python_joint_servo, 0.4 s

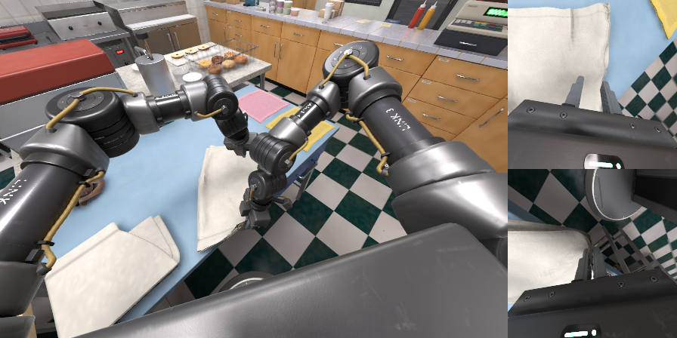R joints 98 12 -120 132 -46 -14 111, 324 -52 876, -8 27 -96, -100 -1 8, 5. L joints 92 -6 -95 75 -67 -6 -36, 563 -113 944, 21 -28 -94, -46 -88 16, 32. Torso joints 733. Base. Head -14 52. Camera 123 -19 1423, 60 -15 -78, -25 -97 0
right.servo_j([1.718, 0.214, -2.099, 2.304, -0.800, -0.239, 1.936])
right.gripper.move(0.005)
left.servo_j([1.611, -0.101, -1.663, 1.309, -1.175, -0.099, -0.621])
left.gripper.move(0.032)
torso.move(0.733)
base.move(0.000, 0.000, 0.000)
head.move(-0.250, 0.902)

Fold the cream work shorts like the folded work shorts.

right.servo_j([1.721, 0.215, -2.098, 2.305, -0.801, -0.238, 1.939])
right.gripper.move(0.000)
left.servo_j([1.668, 0.051, -1.663, 1.535, -1.210, -0.015, -0.692])
left.gripper.move(0.036)
